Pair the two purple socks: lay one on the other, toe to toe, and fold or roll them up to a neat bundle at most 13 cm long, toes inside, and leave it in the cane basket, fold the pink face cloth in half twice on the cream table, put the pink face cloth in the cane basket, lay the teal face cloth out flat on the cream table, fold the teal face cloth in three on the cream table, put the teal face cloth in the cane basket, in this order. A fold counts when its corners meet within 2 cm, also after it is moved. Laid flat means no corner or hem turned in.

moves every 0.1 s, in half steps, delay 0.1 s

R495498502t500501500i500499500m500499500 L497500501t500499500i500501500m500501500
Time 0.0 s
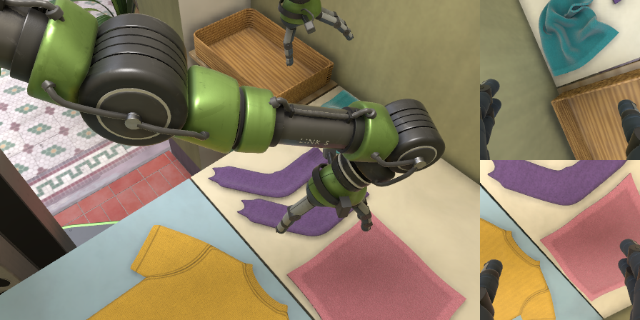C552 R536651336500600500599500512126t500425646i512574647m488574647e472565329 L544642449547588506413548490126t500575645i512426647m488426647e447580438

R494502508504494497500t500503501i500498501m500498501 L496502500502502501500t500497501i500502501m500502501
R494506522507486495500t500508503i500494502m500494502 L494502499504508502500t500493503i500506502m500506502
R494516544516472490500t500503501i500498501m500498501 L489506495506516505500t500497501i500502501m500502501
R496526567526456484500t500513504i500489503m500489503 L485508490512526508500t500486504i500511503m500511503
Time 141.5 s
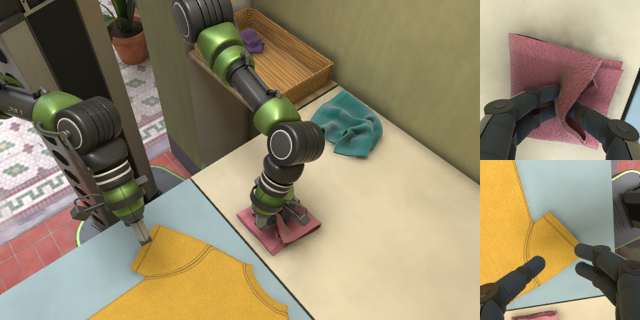C552 R451665340500600500446500584032t500475646i512524647m488524646e363612392 L520684357517597515427523436000t500508643i512491645m488491645e479611433

hold
L497504501489500513500
L496506498481500522500
L496504498480500523500
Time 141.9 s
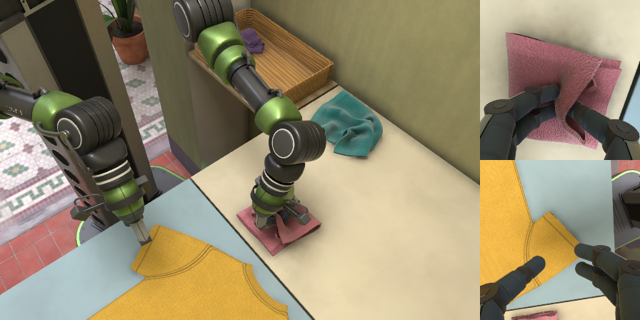C552 R451665340500600500446500584032t500475646i512524647m488524646e363612392 L519684357514598511426518435000t500508643i512491645m488491645e480611433

L495500497485500517500i500506498
L495498497t500496499i500504499m500503499
L493500496t500504502i500497501m500496501
L492502494t500509503i500493502m500492502
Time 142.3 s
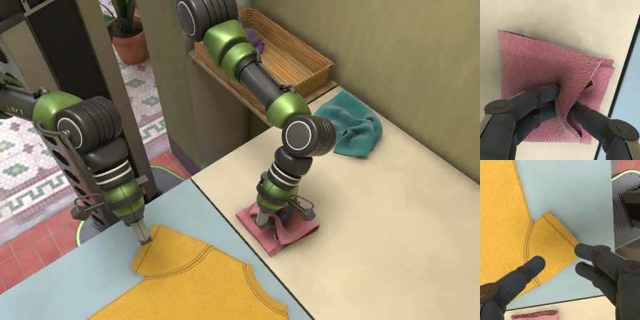C552 R451665340500600500446500584032t500475646i512524647m488524646e363612392 L518684356504600503425505434000t500509643i512491645m488491645e481611435

L492502494t500510502i500492501m500492502
L494502495t500511502i500490501m500489502
L495502497t500505500i500495500m500492501
L495502497t500506500i500494500m500489500
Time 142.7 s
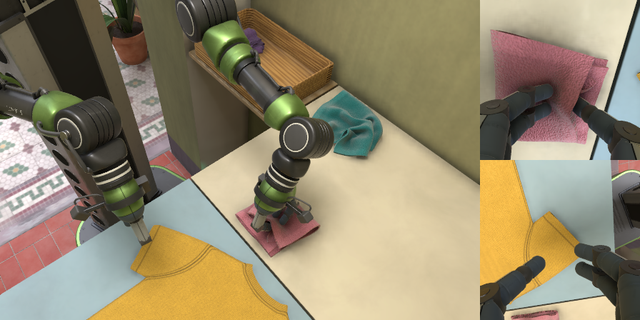C552 R451665340500600500446500584032t500475646i512524647m488524646e363612392 L517684355504600503425505434020t500519646i512482647m488482647e481611435

L493502496t500503500
L493502496t500506500i500494500
L493502496t500504500m500499500
L493502496t500506500i500494500m500498500
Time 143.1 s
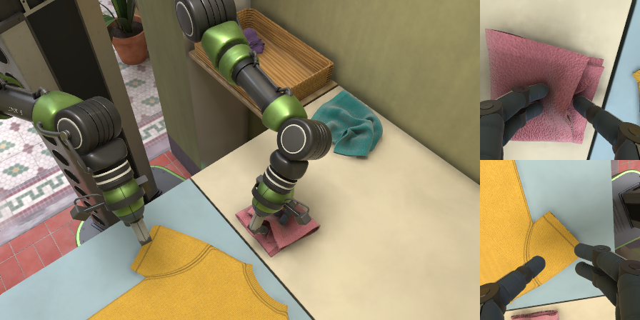C552 R451665340500600500446500584032t500475646i512524647m488524646e363612392 L516684354504600503425505434032t500524646i512477647m488474647e481611434

L493502496
L493502496t500505500i500494500m500496500
L493502496i500496500
L493502496t500505500i500495500m500495500
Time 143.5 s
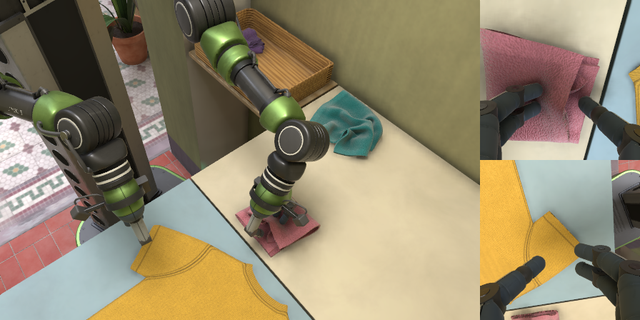C552 R451665340500600500446500584032t500475646i512524647m488524646e363612392 L515684353504600503425505434042t500530646i512472647m488471647e480611434

L495498497i500496500
L496488498
L502474501499500502500
L516466512495502506500
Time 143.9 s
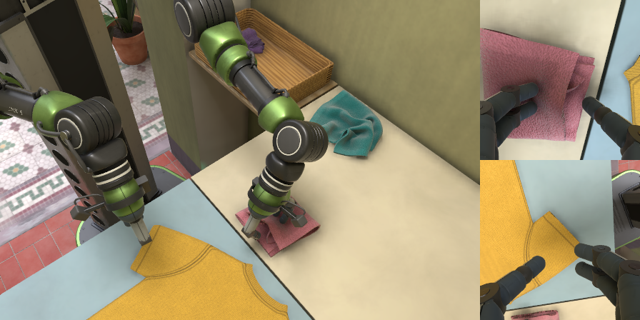C552 R451665340500600500446500584032t500475646i512524647m488524646e363612392 L514683352504600503425505434049t500534646i512468647m488467647e480611434

L536464526489504513500
L560476545483508521500
L578490558481510526500
L576498555481510524500
